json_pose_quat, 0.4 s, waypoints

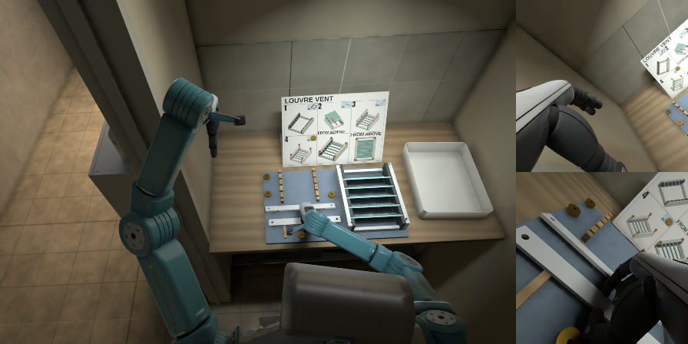R 554 -54 16, 0 0 -100, 100 -5 0, 10, tips 18 29 106, 18 64 108, 6 44 69. L 515 207 603, 0 0 -100, -100 0 0, 96, tips 15 12 123, 21 -106 124, 4 -106 125. Base. Camera -37 119 1216, 57 -1 -82, -7 -100 -4
{"right": {"position": [0.554, -0.054, 0.016], "rotation": [0.002, 0.723, 0.690, 0.000], "gripper": 0.010, "thumb": [0.018, 0.029, 0.106], "index": [0.018, 0.064, 0.108], "middle": [0.006, 0.044, 0.069]}, "left": {"position": [0.515, 0.207, 0.603], "rotation": [0.000, -0.707, 0.707, 0.000], "gripper": 0.096, "thumb": [0.015, 0.012, 0.123], "index": [0.021, -0.106, 0.124], "middle": [0.004, -0.106, 0.125]}, "base": [0.000, 0.000, 0.000]}

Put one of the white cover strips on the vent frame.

{"right": {"position": [0.555, -0.054, 0.050], "gripper": 0.000, "thumb": [0.018, 0.037, 0.102], "index": [0.020, 0.052, 0.103], "middle": [0.006, 0.044, 0.065]}}
